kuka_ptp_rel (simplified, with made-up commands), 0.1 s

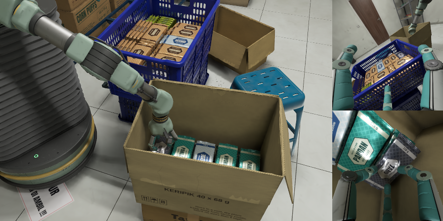R joints 53 66 -110 62 -86 43 30, 330 -593 381, -3 0 -100, -65 76 2, 52, tips 0 -34 147, 29 17 146, -30 17 146. L joints 27 40 -28 112 -87 55 -153, 475 66 767, 23 -96 -13, -97 -24 4, 142, tips 0 82 147, 71 -41 147, -71 -41 147. Torso joints 131. Camera -116 -1177 1346, 44 53 -73, 76 -65 -2

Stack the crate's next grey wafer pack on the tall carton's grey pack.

R: PTP_REL {A1 3.06, A2 2.36, A3 -0.72, A4 3.62, A5 -3.03, A6 2.14, A7 1.62}
